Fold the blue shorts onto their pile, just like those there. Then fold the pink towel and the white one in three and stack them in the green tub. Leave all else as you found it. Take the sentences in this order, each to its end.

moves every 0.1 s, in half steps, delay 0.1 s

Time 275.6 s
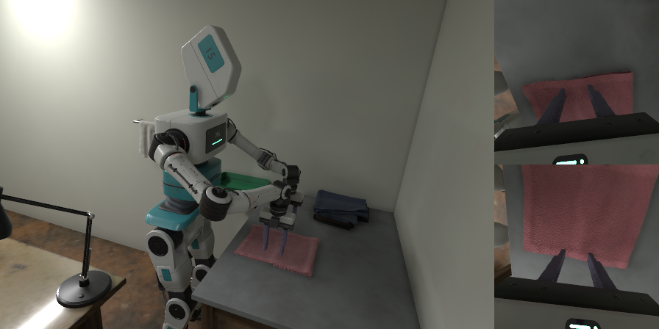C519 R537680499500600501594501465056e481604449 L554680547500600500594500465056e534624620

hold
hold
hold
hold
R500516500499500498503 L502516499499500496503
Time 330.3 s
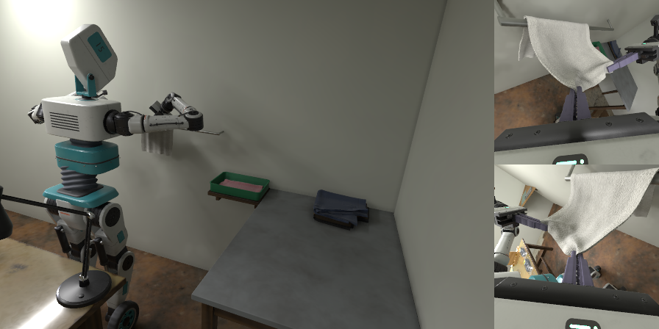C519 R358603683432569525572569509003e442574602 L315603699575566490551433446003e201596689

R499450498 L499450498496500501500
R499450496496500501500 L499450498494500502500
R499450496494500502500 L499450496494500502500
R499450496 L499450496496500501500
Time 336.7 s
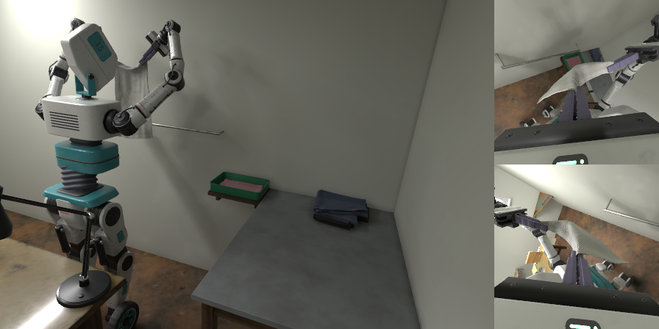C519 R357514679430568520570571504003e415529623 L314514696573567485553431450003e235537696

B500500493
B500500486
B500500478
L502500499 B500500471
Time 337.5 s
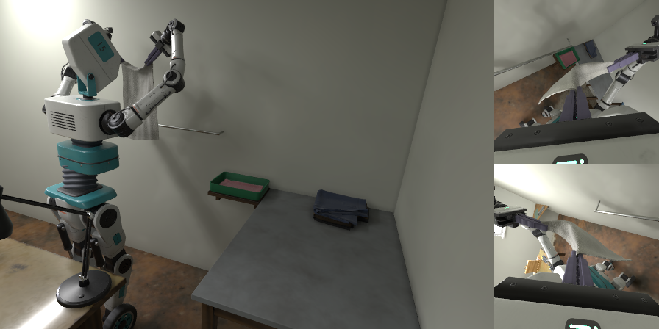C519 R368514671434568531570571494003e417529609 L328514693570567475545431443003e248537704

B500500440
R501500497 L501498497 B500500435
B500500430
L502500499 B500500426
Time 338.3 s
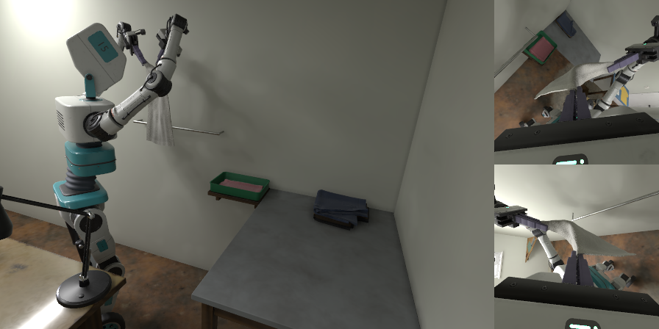C519 R392514638452568555561571465003e411529562 L365514675553567448518431430003e295537718

B500500417
B500500417
B500500418
B500500420
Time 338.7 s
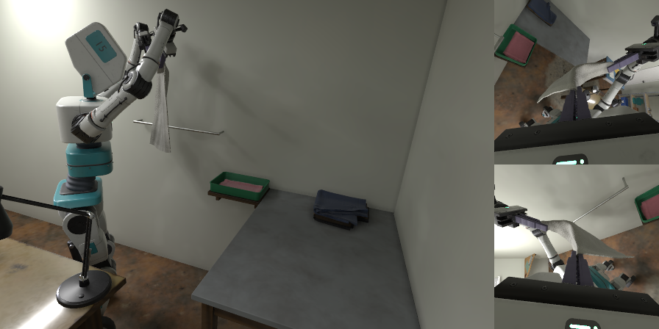C519 R399514614468568566551571451003e399529537 L382514657538567436499431427003e325537716

B500500422
B500500424
B500500428
B500500432
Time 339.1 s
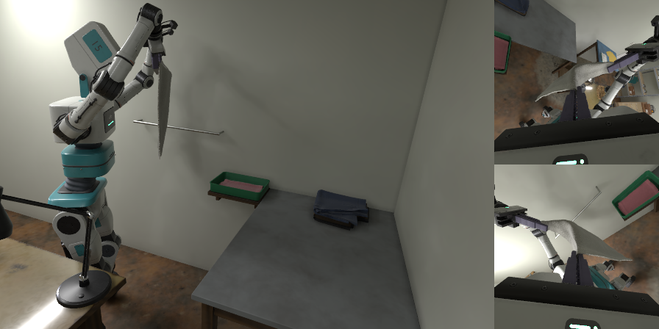C519 R400514591484568571538571441003e381529516 L393514637522567429482431430003e352537708

B500500437
B500500442
B500500448
B500500454
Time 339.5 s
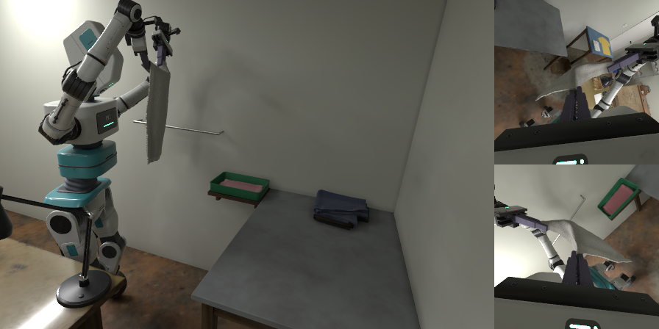C519 R397514574498568573526571435003e363529503 L399514620509567426469431434003e372537697

R501500502 L499500503 B500500460
B500500467
B500500474
B500500481
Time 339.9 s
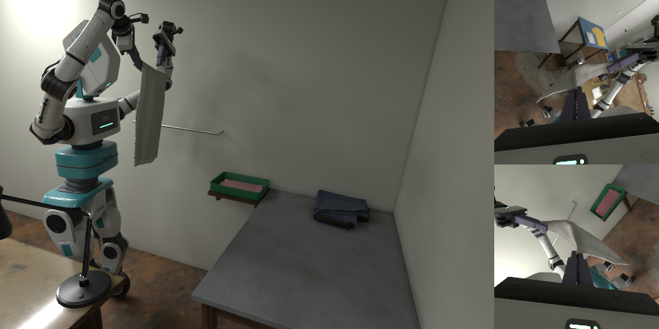C519 R393514563506568573518571432003e351529496 L400514609500567426462431438003e384537688

R501500502 B500500489
L501500502 B501500496
B505500499
B511500498
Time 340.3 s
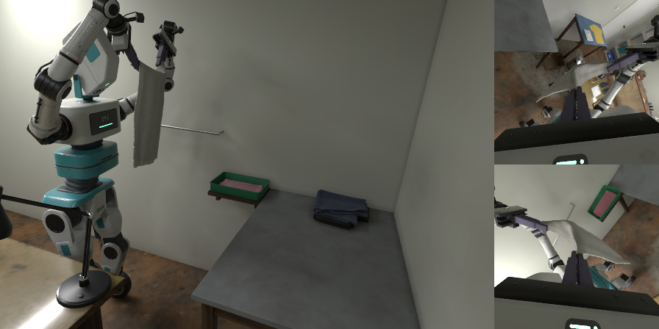C519 R392514561508568573516571431003e347529495 L401514607498567426460431439003e387537684

B520500496
B528500495
B535500494
B542500493
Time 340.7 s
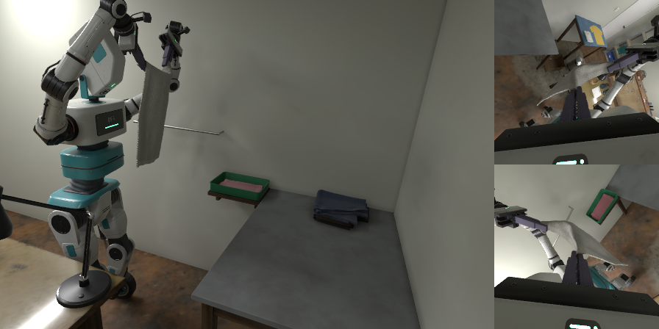C519 R401514558509568572515571431003e353529493 L410514604497567426459431440003e396537682

B548499491
B554499490
B558499490
B562500489
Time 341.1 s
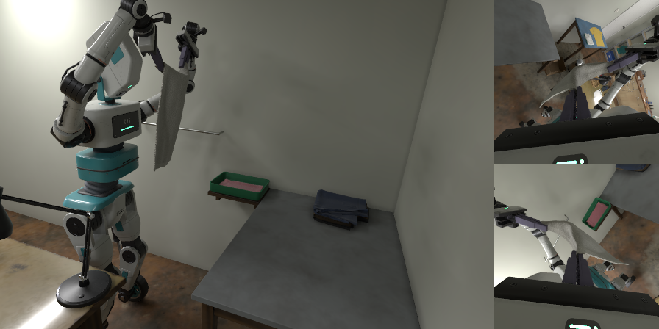C519 R421514551511568572514571431003e371529487 L432514596495567426458431441003e418537676

B566500488
B569499488
R502500499 B570499488
B570499488
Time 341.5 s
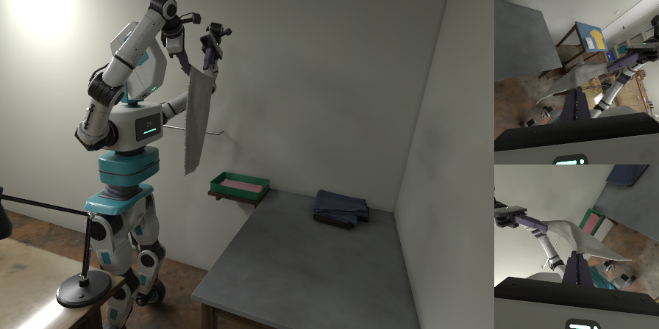C519 R448514541514568572511571430003e395529479 L460514586493567426456431442003e449537666

B570499488
B569499488
B567499488
B564500488
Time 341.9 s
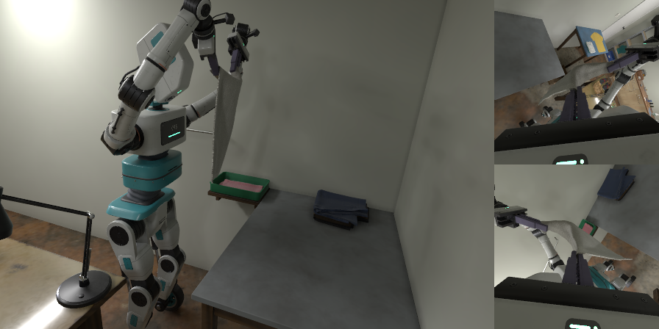C519 R476514530516568571508571430003e421529470 L490514574490567426454431444003e481537654

B561500489
B557499490
B551499491
B545500492
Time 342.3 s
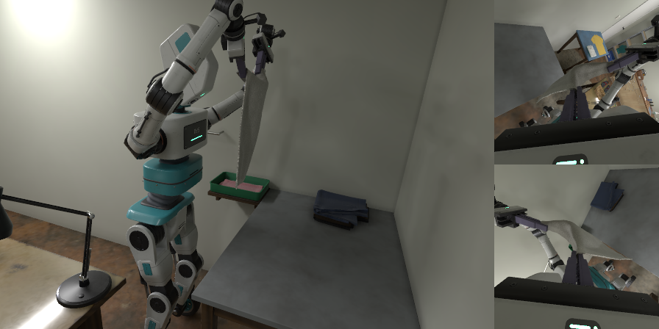C519 R500514519518568571506571430003e443529461 L515514563487567427452431446003e509537643

B538500493
B531500495
B524500496
B517500497
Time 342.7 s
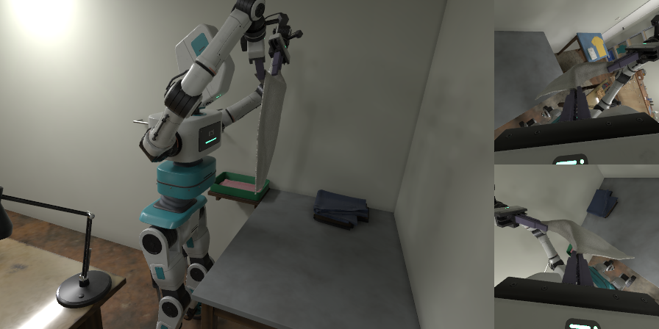C519 R514514512520568570505571430003e457529454 L530514556486567427451431447003e527537635

B509500498
hold
hold
hold
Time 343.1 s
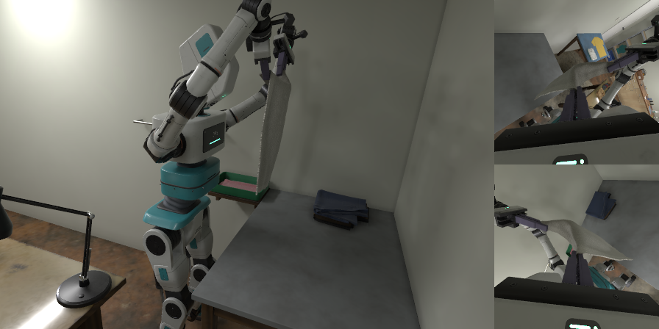C519 R516514510520568570504571430003e461529453 L533514554485567427451431447003e532537633

hold
L502500499
hold
hold
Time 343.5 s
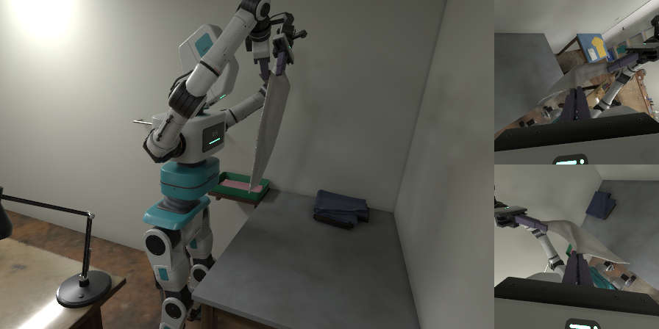C519 R516514510520568570504571430003e460529453 L533514554486567427451431447003e532537633

R502502499 L502502499
R509518495501500502500 L509518495
R518532490 L518534492501500502500
R523540488501500504500 L524540490501500504500
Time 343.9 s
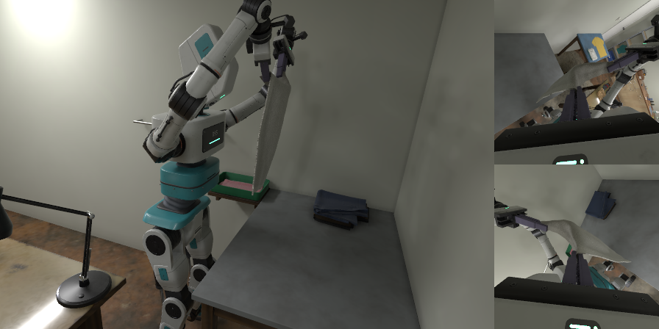C519 R517517510520568570504571430003e461530452 L533517553486567427451431447003e533538633

R521540488 L524540490501500504500
R520540489501502504500 L522538490
R520540489 L522538490501502502500
R521540488501500504500 L522540490501502504500
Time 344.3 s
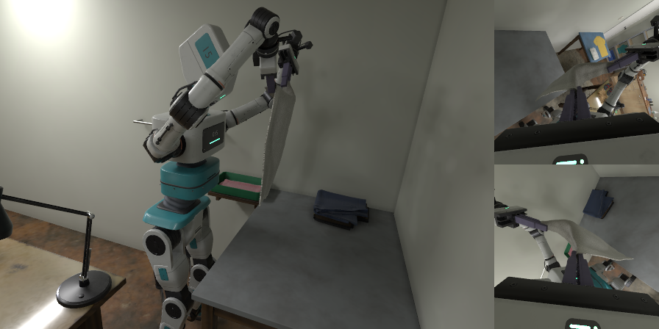C519 R522525507519568571502572431003e462536448 L539525551484567428452431446003e536545635

R521540488 L524540490501500504500
R521540488501500504500 L522540490
R521538488 L520538491501500502500
R521538488501502502500 L522538490501500504500
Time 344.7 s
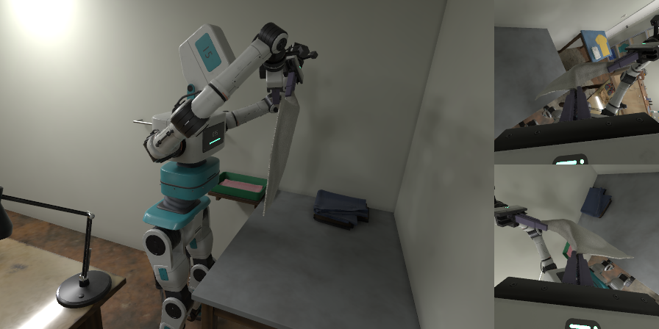C519 R527534505517568572500573431003e463541445 L544534549482567428453430446003e538550636

R520540491501502504500 L522540490
R513546494 L514546493501500502500
R507550496501500504500 L508552497501500504500
R503552497501500504500 L504554499502500506500
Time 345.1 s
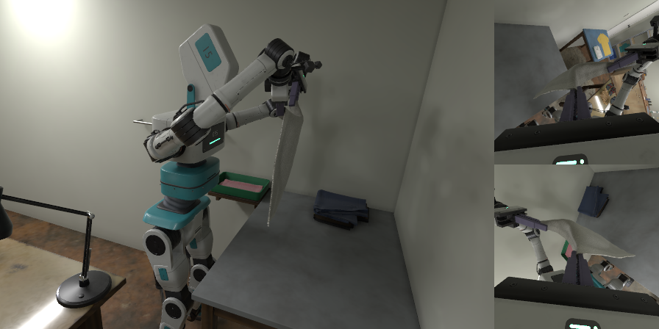C519 R531544503516568572499573432003e464546443 L547544547480567429455429445003e540556637

R504554499502500506500 L504552499
R504554499502500506500 L504554499501500504500
R506554498501500504500 L504554499502500506500
R504554499501500504500e491522486 L504554499
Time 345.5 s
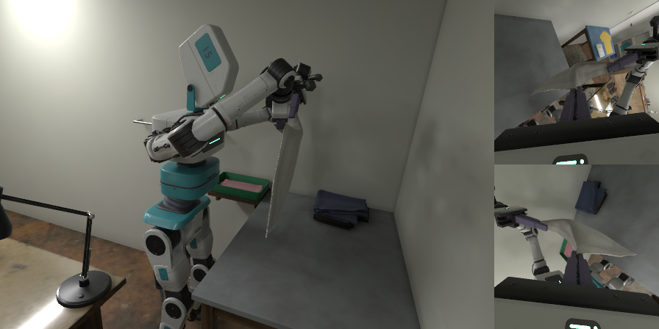C519 R531556503513567573496574433003e463553439 L548556547478567429458428445003e541564641

R504550499502500506500e492516490 L504548499503500503500
R501530497e496512493 L502530499
hold
R500500500
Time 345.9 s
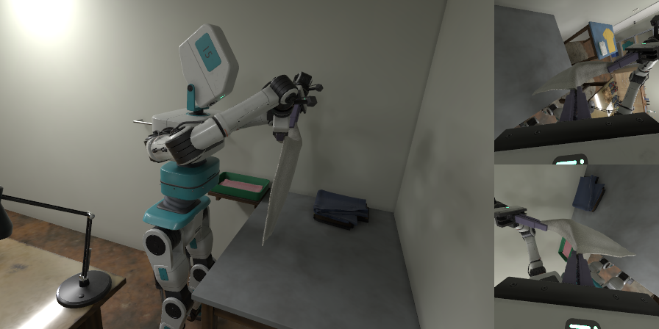C519 R532564503511567574494574434003e462557436 L549564547477568430459428443003e541569643

hold
hold
hold
hold
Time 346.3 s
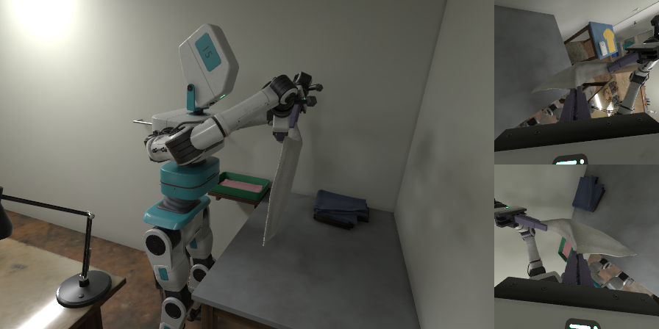C519 R532564503511567573494574433003e462557436 L549564547477568431459428443003e541569643

hold
hold
hold
hold
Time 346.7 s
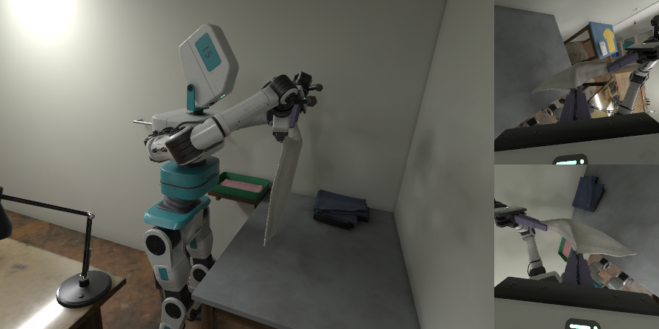C519 R532564503511567573494574433003e462557436 L549564547477568431459428443003e541569643

hold
hold
hold
hold
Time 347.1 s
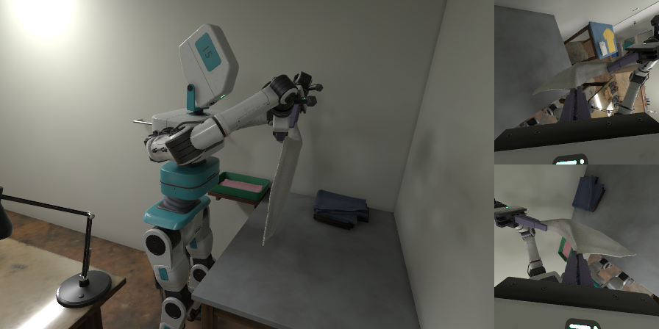C519 R532564503511567573494574433003e462557436 L549564547477568431459428443003e541569643

hold
hold
hold
hold
